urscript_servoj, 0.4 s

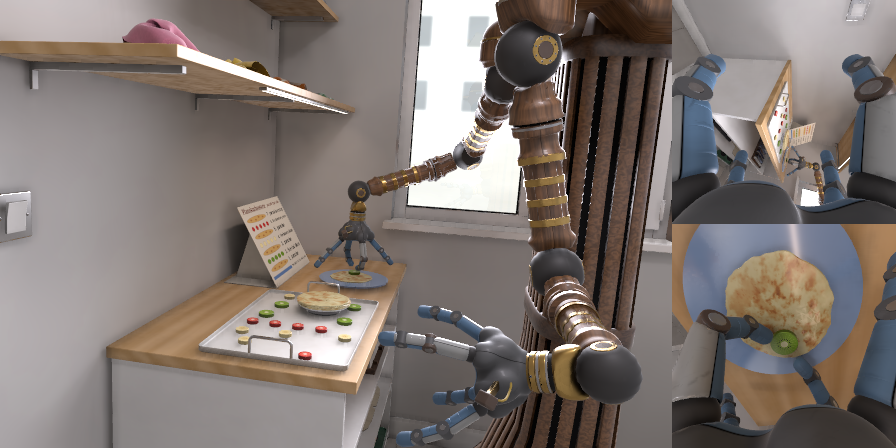R joints 85 63 -113 94 60 -71 78, 531 -530 42, 0 0 -100, 53 -85 0, 48, tips 0 -34 163, 146 0 158, 0 34 163, -146 0 157. L joints 25 -14 64 96 88 -106 131, 239 559 143, 92 -31 -25, 39 62 68, 195, tips 0 110 179, 110 0 179, 0 -110 179, -110 0 179. Torso joints 518. Base. Camera 213 1417 512, 20 -97 -16, -98 -21 5
servoj([1.4753, 1.1001, -1.9780, 1.6381, 1.0390, -1.2405, 1.3594]) # right
rq_move(193) # right
set_thumb([0.000, -0.034, 0.163]) # right
set_index([0.146, 0.000, 0.158]) # right
set_middle([0.000, 0.034, 0.163]) # right
set_ring([-0.146, 0.000, 0.157]) # right
servoj([0.4434, -0.2524, 1.1165, 1.6754, 1.5297, -1.8586, 2.2832]) # left
rq_move(0) # left
set_thumb([0.000, 0.110, 0.179]) # left
set_index([0.110, 0.000, 0.179]) # left
set_middle([0.000, -0.110, 0.179]) # left
set_ring([-0.110, 0.000, 0.179]) # left
set_torso([0.518])
set_base([0.000, 0.000, 0.0000])

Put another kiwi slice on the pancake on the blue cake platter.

servoj([1.3960, 1.1377, -1.9585, 1.7520, 1.0530, -1.3019, 1.3661]) # right
rq_move(192) # right
set_thumb([0.000, -0.034, 0.164]) # right
set_index([0.145, 0.000, 0.157]) # right
set_middle([0.000, 0.035, 0.164]) # right
set_ring([-0.146, 0.000, 0.158]) # right
servoj([0.4433, -0.2524, 1.1154, 1.6756, 1.5287, -1.8574, 2.2834]) # left
set_base([0.000, 0.000, 0.0001])
